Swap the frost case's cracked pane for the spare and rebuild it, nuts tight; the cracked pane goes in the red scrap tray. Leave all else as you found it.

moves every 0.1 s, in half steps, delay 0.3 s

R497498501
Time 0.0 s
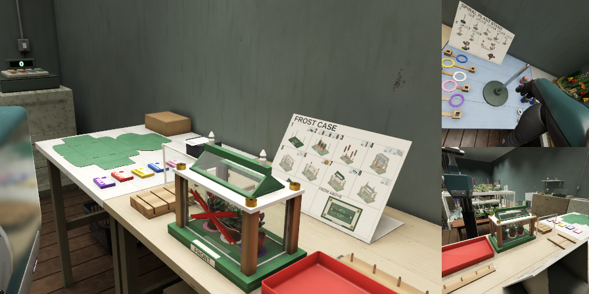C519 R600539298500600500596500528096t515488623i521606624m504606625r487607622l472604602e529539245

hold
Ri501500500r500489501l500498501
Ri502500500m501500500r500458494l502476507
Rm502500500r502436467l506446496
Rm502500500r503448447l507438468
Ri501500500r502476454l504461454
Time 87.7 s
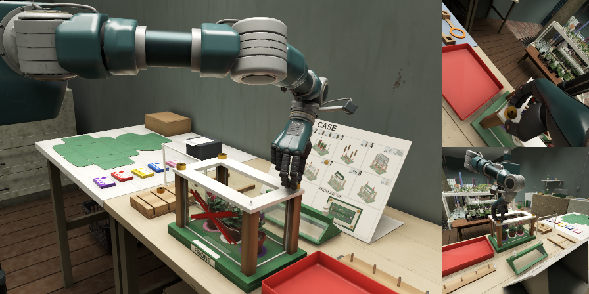C519 R543592458500600500438500421031t515524624i523570625m507569625r490539565l479539560e515516417

R496500499502614501500
R496500499500614500500t500502500i500498500m500498500
R496500499501614498500t500504500l500500499
R496498501501602498500t500502500m500498500l501500500
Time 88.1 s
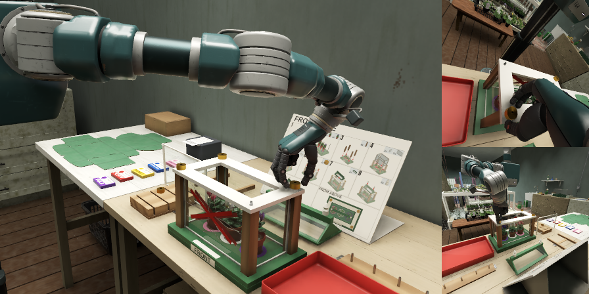C519 R544592458500600500400500496031t515524624i523570625m507569625r490540566l479539560e515520410

R496498501503560499500t500504500i500496500m500495500
Rt500504500i500496500
Ri500496500m499500500
Rt499499500i500495500m500501500
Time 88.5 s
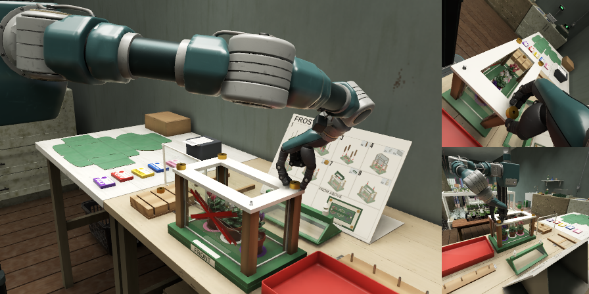C519 R544592458500600499426500567026t515527624i523568625m507567625r490540566l479539559e512521389

Rt499499500
Rt500504499i500499499m500497499
R496500499500488500500t501510498i500498499m500494499r500500497l500500498
R496500499498448499500t500508498m500495499
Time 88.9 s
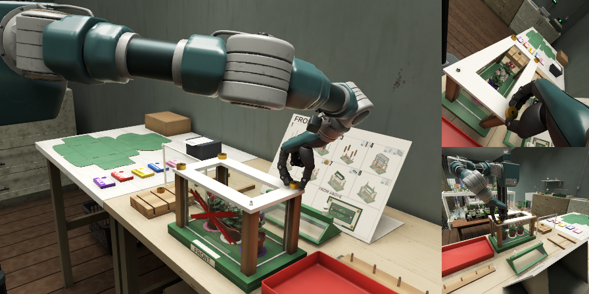C519 R544593458500600500428500569022t516528625i524563626m506566625r490540566l479539560e511521387

R496498501498406499500t500507498i499497499m500496499r500500497l500500497
R497498503500388500500t500507498i499496499m500495498r500500497l500500497
R495498503500386500500t499509498i499496499m500495498r500500497
R493498502498386499500t498511497i499495498m500494497r500500497l501501498
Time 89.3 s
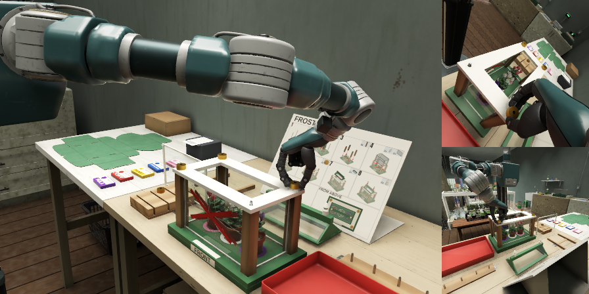C519 R544593458500600500412500547018t516530624i524563625m506564625r490540564l479539558e512521391

R496498501498384499500t498512496i499494498r500500497l501501498e500482570
R495498503498384499500t498514496m499494498l500501498
R493496502498384499500r500501497l500500498
R494496500498384499500l500500498
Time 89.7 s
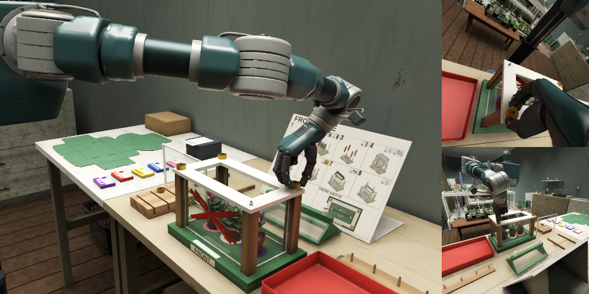C519 R544593458500600501406500465018t517530624i523562625m506563625r490540560l479540555e514522411

R494498500498384499500l500501498
R494496500499384497500
R494496500501384498500t497514496r499501499
R496498501500386500500
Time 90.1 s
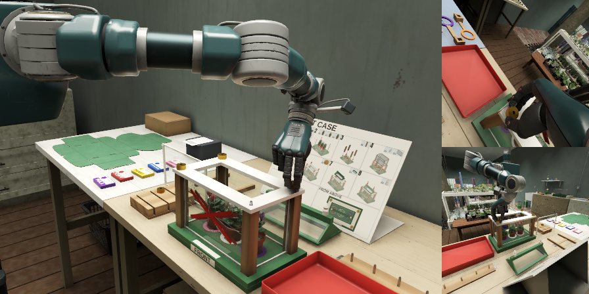C519 R544593458500600500466500406017t517530624i523562625m506563625r490541557l479540552e515516416

R496498501498386499500e497474446
R496498501499384497500m500493497r500502499
R496498499501384498500
R494500498500384500500e481502399
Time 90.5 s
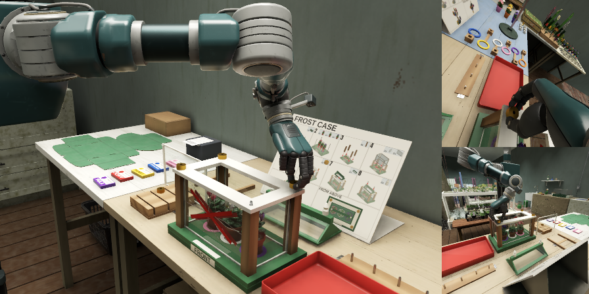C519 R544593458499600500549500413017t515531624i523562625m506564625r490542556l478541551e515511408

R497500497500386500500
R497500497500388500500e466516394
R497498497501392498500
R499498497501404498500
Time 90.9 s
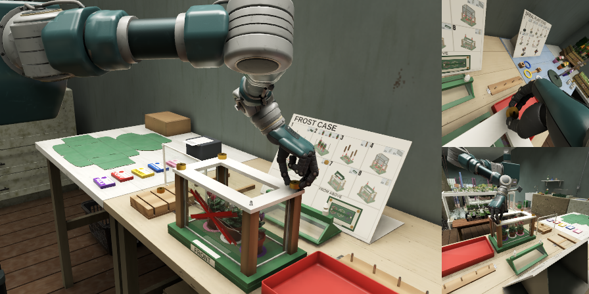C519 R543593459499600500598501481017t515531624i523561624m506564625r490543556l478542551e512508391

R499496497501418498500
R499496497500426500500
R499494497502446501500
R501492498503470499500e491506482
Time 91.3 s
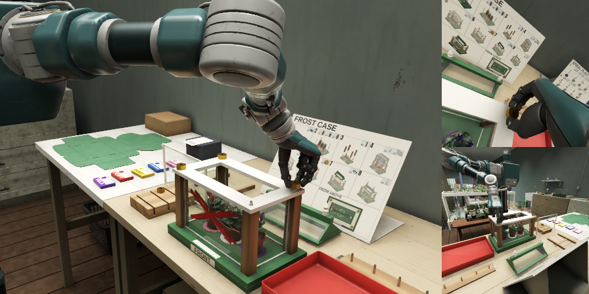C519 R543593458500600499584501553017t515530624i523561624m506564625r490543556l478542551e505510372

R501492498503488499500
R498494499502496501500
hold
hold
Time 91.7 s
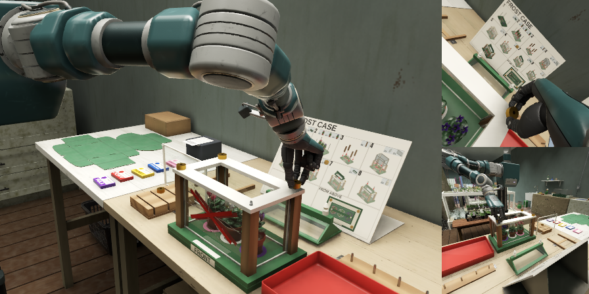C519 R543592458500600499562501579017t515531624i523562625m506564625r490543556l478542551e503510368

R490472505501504498500e493504489
R477454518501506498500
R448464542502512501500t500511497i500497500
R423484565502520501500t500509497i500498500m500493497
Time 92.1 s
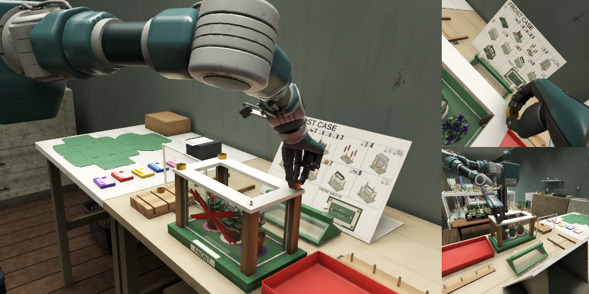C519 R543591458500600499561501579017t515531624i523562625m506564625r490543556l478542551e503510367

R411498578500522500500t501511497m500492497
R411500578500522500500t501513496i499496498m500491496
R410500573500524500500
R411500571502524501500t501515496i499494499m500490496e531498603
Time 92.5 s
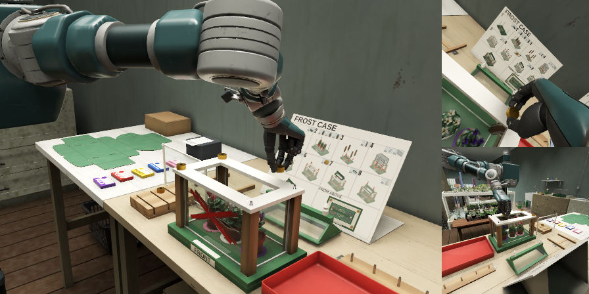C519 R531585468500600500570500572018t514531624i524562625m506564625r490543556l478542551e504510370

R410500573502522501500i499495499e526494616
R410500575500522500500e520504623
R411500576500524500500e509512632
R412500574500524500500e497514634
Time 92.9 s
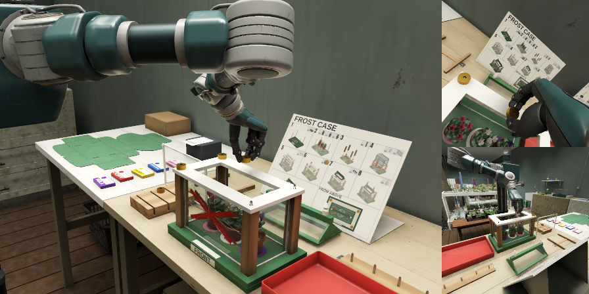C519 R513586484500600500581500559017t514531624i523561625m506564625r490543556l478542551e512510390

R411498571500522500500e485514634
R411500571499522502500e476512629
R411502571500522500500
R410502573500522500500
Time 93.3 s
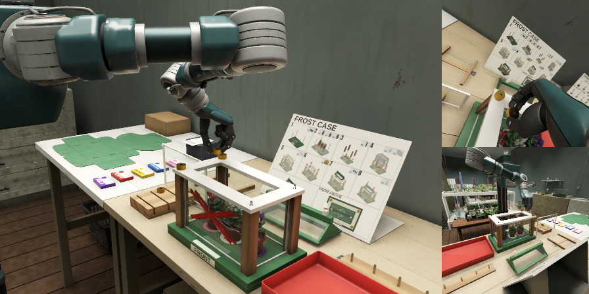C519 R494586501500600500590500544017t514531624i523561625m506564625r490543556l478542551e514511419

R411504571500522500500
R413504570502522501500
R422528564502520501500
R433554556500518500500e436566571
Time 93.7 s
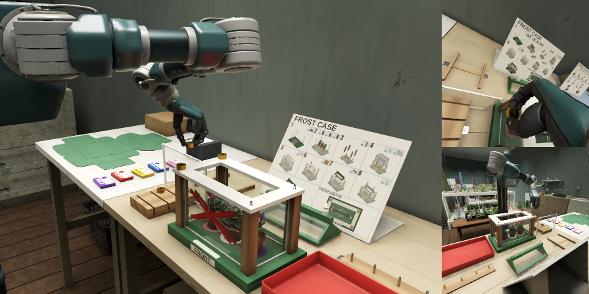C519 R475586516500600499596500528017t514531624i523561625m506564625r490543556l478542551e506515448

R456582536500512500500e450604536
R480602516e466622501
R495610503e471622480
R499612496e468618468
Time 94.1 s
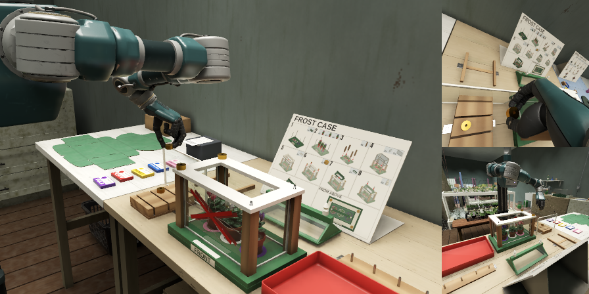C519 R459595530500600499599500514017t514531624i523561625m506564625r490543556l478542551e492524468

R501612496e467602468
R501606496e463586471
R501580498501500498500e471558480
R501550498t501511497i500496499m500492497
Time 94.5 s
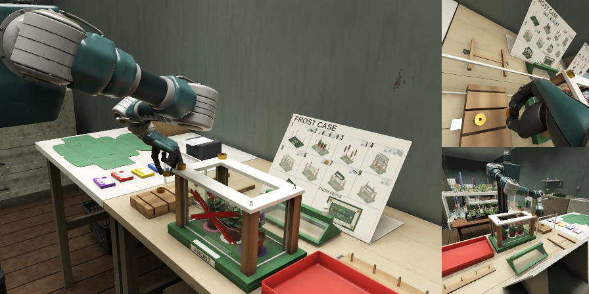C519 R458618531499600499599501512017t514531624i523561625m506564625r490543556l478542551e485550466

R501522498t500504499i500499500m500497499
Rt500499500i500501500m500501500
R501498498t500499500i499501500m500501500
R500496500t500498500i500502500m500502500
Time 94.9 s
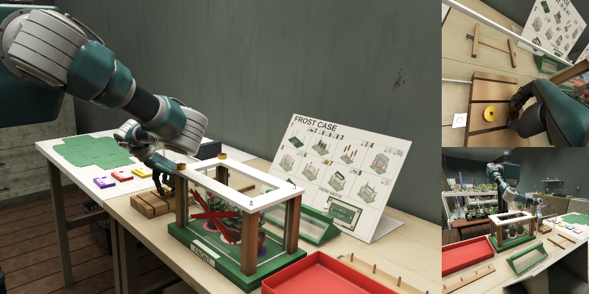C519 R458634531500600499599500512017t515531624i524561625m506564625r490543556l478542551e478563462

Rt500498500i500503500m500502500
Rt500494500i500506500m500506500r500499501l500499501
Ri500507500r500499502l501498503
Rm500503500r500498506l500498505
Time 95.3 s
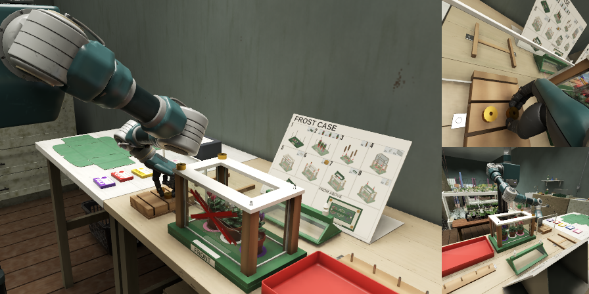C519 R458633531500600500599500512022t514528624i523563625m506566625r490543556l478542551e478563461

Rm500501500r500499504l500499503
R498496499r500499507l500500502
R498470499r500499505l501500502
R499440497500506500500
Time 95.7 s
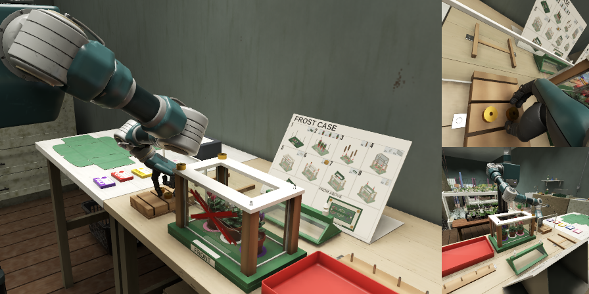C519 R458633531500600500599500512033t514523624i523570625m506571625r490541560l478539555e478563462

R499418497500534500500l500500502
R496408499500562500500r500500501l500500502e485468539
R495416503500578500500e483440558
R495430503500584500500l500500502e488408568
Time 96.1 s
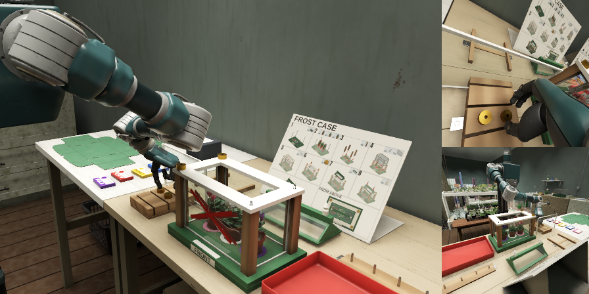C519 R458625531500600500600500507033t514523624i523571625m506571625r490540565l479539557e480561462

R496434501500590500500e489390566
R498430499500598500500e487394552
R499428496499604502500e490412535
R500432494499604502500e495432521
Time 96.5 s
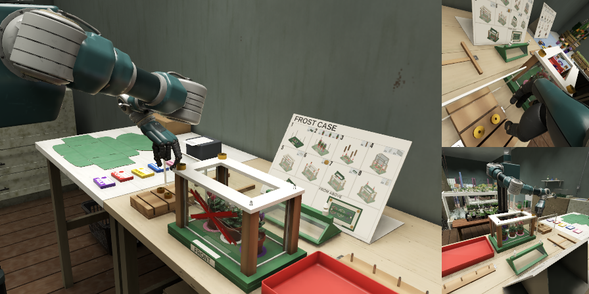C519 R458608531500600500587500451034t514523624i523571625m506571625r490540566l478539559e478548473

R503440486499604502500e513458500
R506450477500604500500e532482479
R512464464500604500500e556492458
R516474453501604503500i500501500e576498437
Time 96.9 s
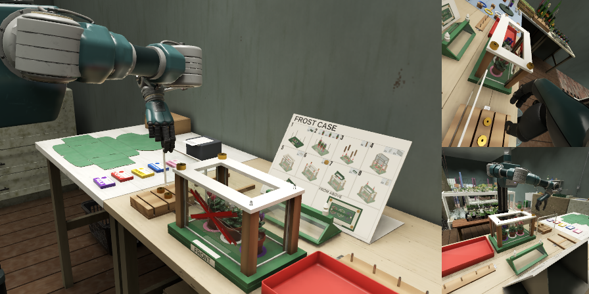C519 R458593530500600500530500404034t514523624i523571625m506571625r490540566l478539560e476529481

R521484444501602503500e587486415
R523494436502602501500e592482396
R523500432500604500500e587496377
R522500429499604502500t501499500e578514362
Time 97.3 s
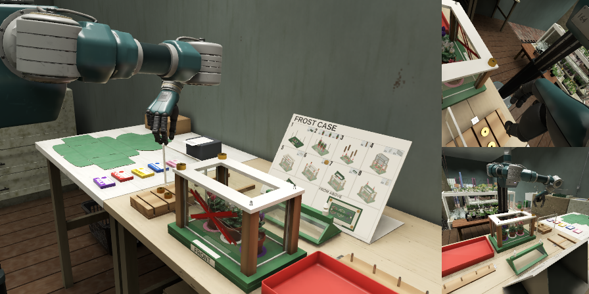C519 R461586522500600501454501411034t514523624i523571625m506571625r490540566l478539560e488526472

R523500432501604503500m500501500e565514349
R523502432501604503500
R523500432502604501500
R520500433500602500500
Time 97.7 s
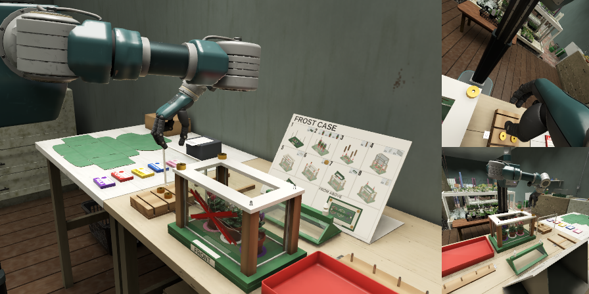C519 R466586510501600500409501459034t515522624i523572625m506571625r490540566l478539560e506525446

R517502442500592500500
R513506456501580503500
R506506475501554503500
hold
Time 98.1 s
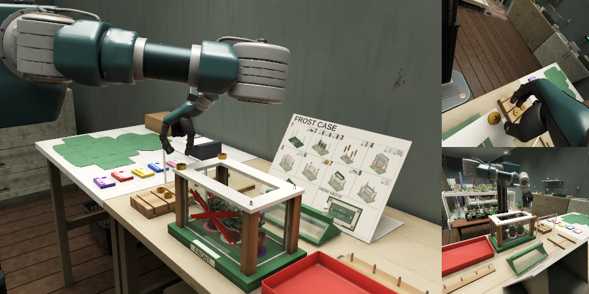C519 R472586495501600500406501535035t515522624i523572625m506572625r490540566l478539560e514524412

R497500501
hold
hold
hold
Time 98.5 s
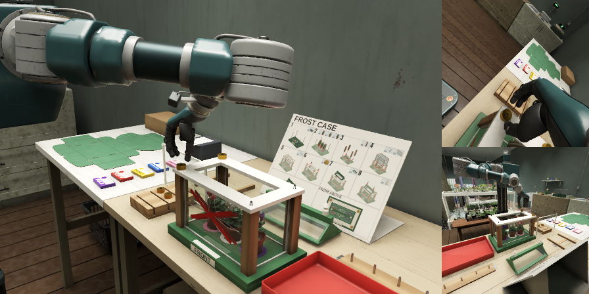C519 R474587488500600501428499569035t515522624i523572625m506572625r490540566l478539560e513522396

R496524499t500503500i500497500m500497500
R498544499t500504500i500498500m500498500
R498534499498500499500t500502500m500498500
R497510501t500505500i500495500m500495500
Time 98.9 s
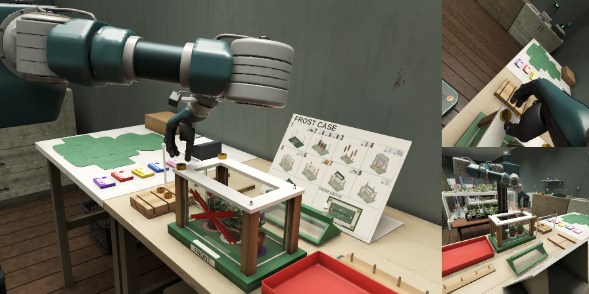C519 R474587488500600501428499569035t515522624i523572625m506572625r490540566l478539560e513522396

hold
Rt500505500i500495500m500495500
Rt500504500i500495500m500495500
Rt499500500i500495500m500495500
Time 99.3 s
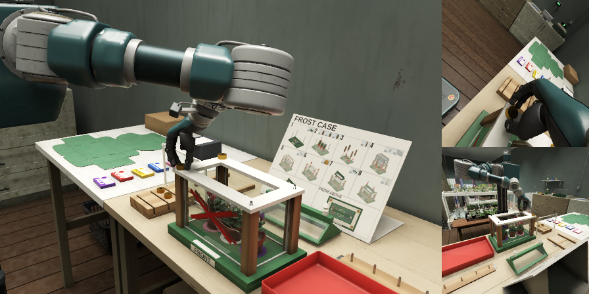C519 R474593488500600500428500569027t515526624i523567625m506568625r490540566l478539560e513525397

Rt500501500i500499500m500499500
Rt500506499i500498499m500498499r500500499l501500499
R498500499501498498500t501513496i499495498m500496497r500500497l501500498
Rt502520493i499491497m500492496l501500497
R496500501500474500500t502521493i498489497m499490496r500500497
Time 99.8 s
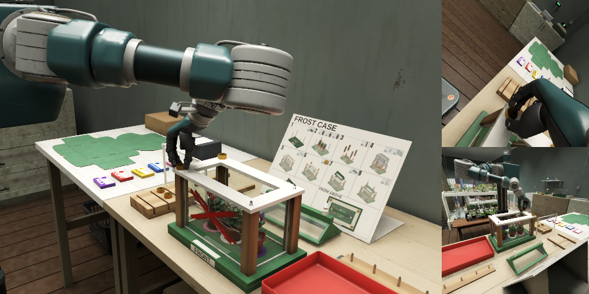C519 R474593488500600500427500569021t515528625i524563626m506563626r490540566l478539560e513525397

R496500501498432499500i498488496r500500497l500500497
R496500501498402499500m499490496r500500497
R496498501498390499500r500500497l500500498
R496498499500386500500r500500497l501501498
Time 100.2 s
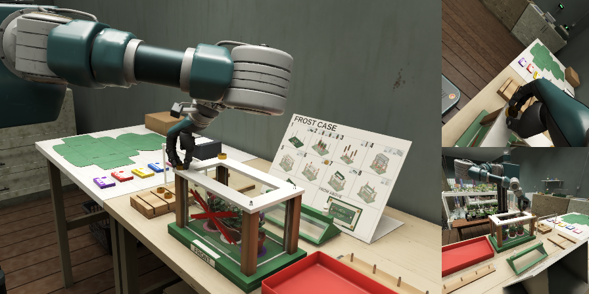C519 R474593488500600500422500563018t515531624i524564625m506563625r490540563l479539557e513526399

R496498499500384500500
R496498499498384499500r500501497l500501498
R496498501498386499500
R496498501499386497500
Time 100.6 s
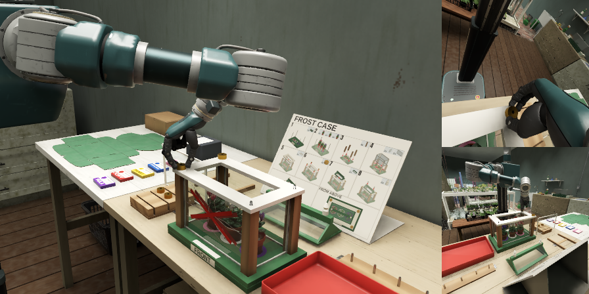C519 R474593488500600501401500489017t516531624i524563625m505562625r490540560l479540554e514528417

R496498501499386497500t500521493m500492497r499501499l500501499e479450582
R496498501499386497500e475420580
R496498501499384497500e470408570
R496498501501384498500r500501499e471428554
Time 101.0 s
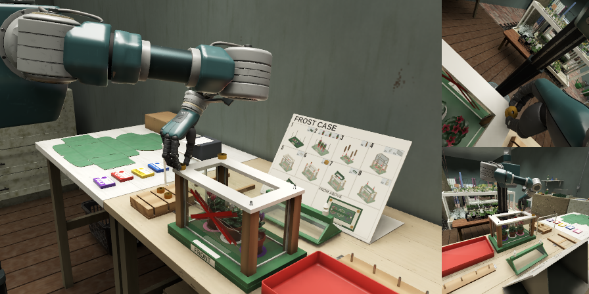C519 R474593488499600501444500417017t516531624i524563625m505562625r490541557l479541552e510527437

R497498501501386498500
R497498501500386500500
R497498501501386498500
R497498501501386498500
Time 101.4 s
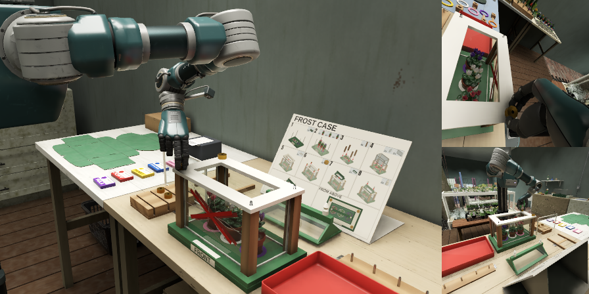C519 R474593488500600500526500404017t516531624i524564625m505562625r490542557l478542552e504510452

R497498501499386497500
R497498503499386497500
R497498503500386500500
R497498503500386500500
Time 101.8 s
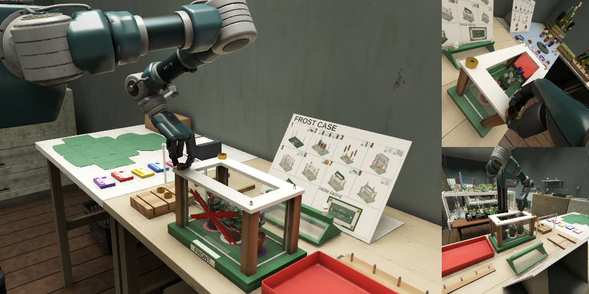C519 R474593488499600500590501457017t515531624i524564625m505562625r490542556l478542551e503504453

R497498503500386500500e542498387
R497498501501408498500t500511497i499494498m500495498e546536374
R499498502503454499500t501501500i500499500m500499500e527538420
Rt500499500i500501500m500501500e511526466
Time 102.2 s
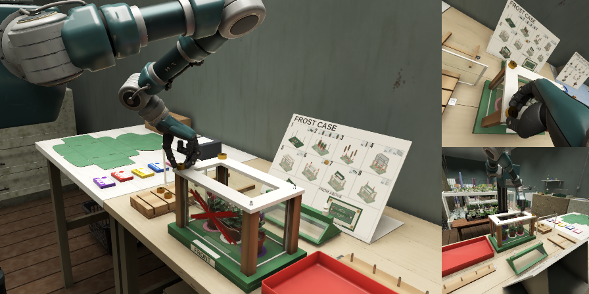C519 R474593488499600499595501531017t515531624i524563625m505562625r490542556l478542551e506495443

R497500503501502498500t499499500i500502500m500502500e508520484
R497498501500526500500t499502499i500501500m500501500e501524509
R498498499500568500500t500501499i500501500m500501500
R497498501500602500500t500496499i500505500m500506500r500499501l500499501
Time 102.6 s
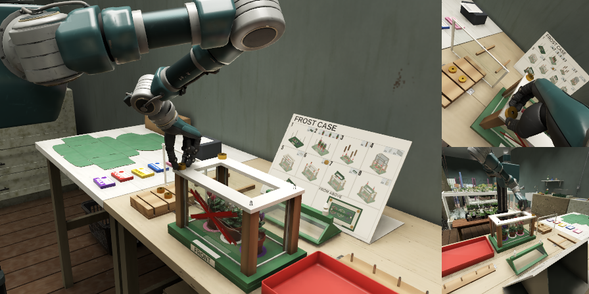C519 R474593488499600500567501575020t515528625i524564625m505563625r490542556l478542551e512501426

R495498503500614500500t501495500i500504500r500497503l500498504
R494500500500614500500i500504500m501505500r500498506l500499503
R494500498500614500500t501498500l501498503
R497500497500616500500l501499504
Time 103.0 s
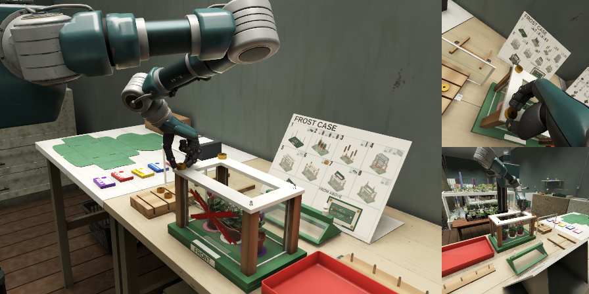C519 R474593488499600500592501539024t514527624i524566625m505565625r490542556l478541552e511509435

R496500499500614500500t500501500r500500502l501499504
R496500499500614500500r500500502
R498500499500614500500r500500502e490426530
R498500499500614500500r500500502l500500501
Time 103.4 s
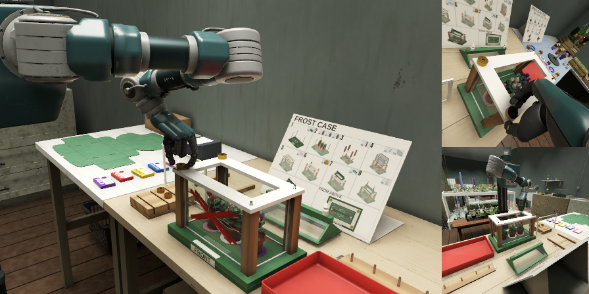C519 R474592488499600501589501455032t515523624i524570625m506570625r490540562l479539556e507522446

R499494504500614500500r500500502
R497502497501612503500
R501498498502614501500e520476458
R499500497502614501500
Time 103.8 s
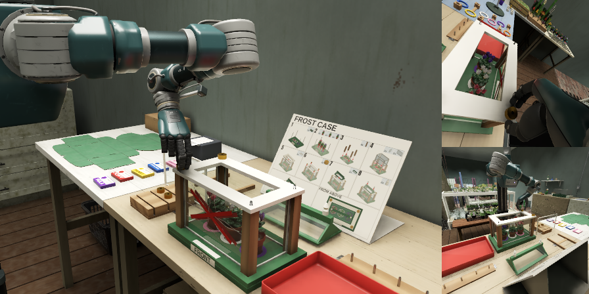C519 R474592488501600501524500403031t515524624i524570625m506570625r490540564l479539559e505516450

R499498502502614501500e526510422
R498500499502612501500
R499500497500612500500
R498500499500614500500
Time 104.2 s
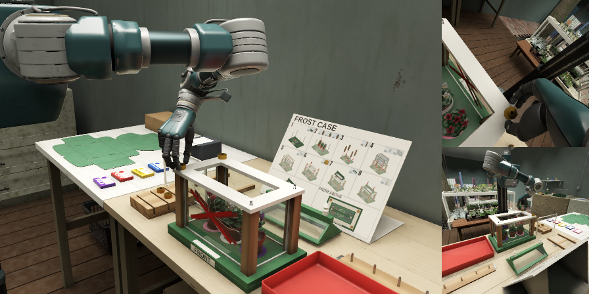C519 R473592488500600500442500419031t515524624i524570625m506570625r490540566l479539559e510516440

R498500499503614499500
R496502499503610499500t500501500m500499500e504482405
R496502501503602499500t501508499i500496500m500496499r500501499l500500499
R496500501503590499500t500504500m500495500r500500501l501500500
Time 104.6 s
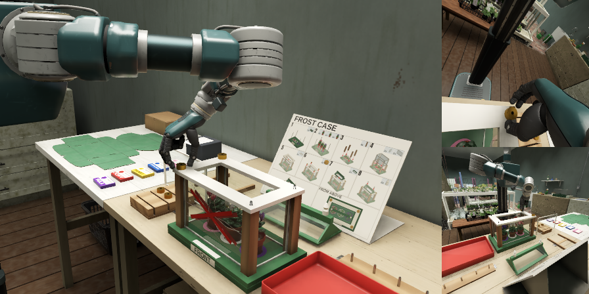C519 R474592488500600499400500491031t515524624i524570625m506570625r490540566l479539559e514519420

R496498501503554499500t500504500i500495500m500495500r500500501
Rt499499500i500495500m500496500r500500501l500500501
Rt500498500i500495500m500495500
Ri500495500m500495500
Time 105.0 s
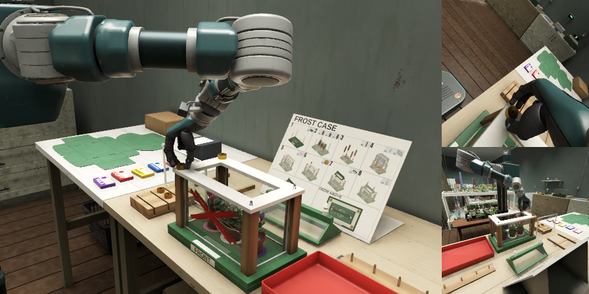C519 R474593488500600499422501563024t516529624i524567625m506567625r490540565l479539559e514514403

Ri500500499m500495500
Rt500505499i499497499m500498499r500500499
R496500499500492500500t501514497i499493498m500495497r500500497l501501498
R496500499500458500500t502518495i499490497m500493496
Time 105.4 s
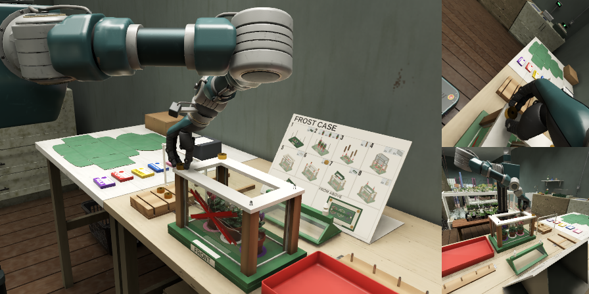C519 R474593488500600500427500569021t515526624i524563626m506562626r490540566l478539560e514513402

R496500499498422499500t501512497i499493498m500494497r500500497l501501497
R496500499498400499500t501509498r500500497e501542566
R496500499500390500500r500500497l500500498
R496500499500386500500t501510497r500500497l500500498
